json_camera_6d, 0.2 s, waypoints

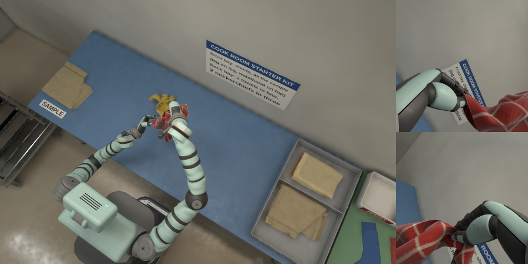R -101 -97 1212, -4 -3 100, -17 -99 -4, 0, tips 13 31 105, 18 44 106, 4 44 107. L -206 -57 1419, 89 -4 -45, -16 90 -41, 0, tips 13 -39 104, 19 -44 106, 4 -39 103. Base. Camera 1707, -2 -34 -94
{"right": {"position": [-0.101, -0.097, 1.212], "rotation": [-0.985, 0.168, -0.036, -0.167, -0.985, -0.039], "gripper": 0.000, "thumb": [0.013, 0.031, 0.105], "index": [0.018, 0.044, 0.106], "middle": [0.004, 0.044, 0.107]}, "left": {"position": [-0.206, -0.057, 1.419], "rotation": [-0.420, -0.435, -0.796, -0.159, 0.899, -0.407], "gripper": 0.000, "thumb": [0.013, -0.039, 0.104], "index": [0.019, -0.044, 0.106], "middle": [0.004, -0.039, 0.103]}, "base": [0.000, 0.000, 0.000]}

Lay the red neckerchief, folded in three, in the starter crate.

{"right": {"position": [-0.096, -0.090, 1.217], "rotation": [-0.991, 0.133, -0.028, -0.132, -0.991, -0.028], "gripper": 0.000, "thumb": [0.018, 0.069, 0.083], "index": [0.015, 0.018, 0.092], "middle": [0.004, 0.028, 0.097]}, "left": {"position": [-0.213, -0.061, 1.414], "rotation": [-0.316, -0.379, -0.870, -0.117, 0.925, -0.361], "gripper": 0.000, "thumb": [0.018, -0.070, 0.084], "index": [0.015, -0.020, 0.093], "middle": [0.004, -0.031, 0.098]}, "base": [0.000, 0.000, 0.000]}
